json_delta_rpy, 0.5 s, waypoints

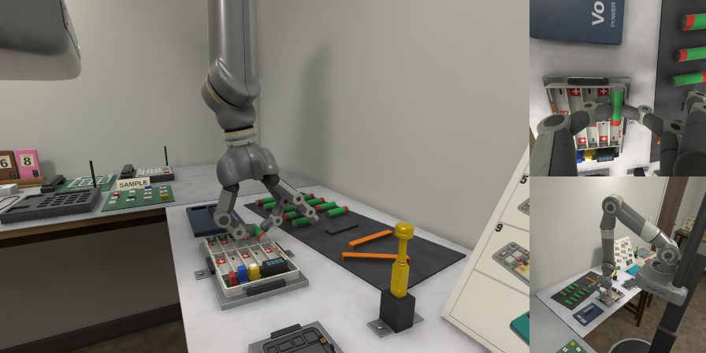R 422 51 33, 13 -6 -99, 98 -13 14, 10, tips 0 -19 158, 30 111 167, 0 14 161, -30 110 168. Camera 184 -407 270, 47 85 -24, 87 -49 -3

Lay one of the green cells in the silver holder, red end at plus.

{"arm": {"position": {"x": 0.0, "y": 0.1, "z": 0.0}, "rotation": {"roll": 1.8, "pitch": -0.4, "yaw": 0.0}, "grip": 0.00, "thumb": {"thumb_x": 0.0, "thumb_y": 2.9, "thumb_z": -1.0}, "index": {"index_x": 0.0, "index_y": -0.3, "index_z": 0.2}, "middle": {"middle_x": 0.0, "middle_y": -3.8, "middle_z": -1.5}, "ring": {"ring_x": 0.0, "ring_y": -0.2, "ring_z": 0.2}}}
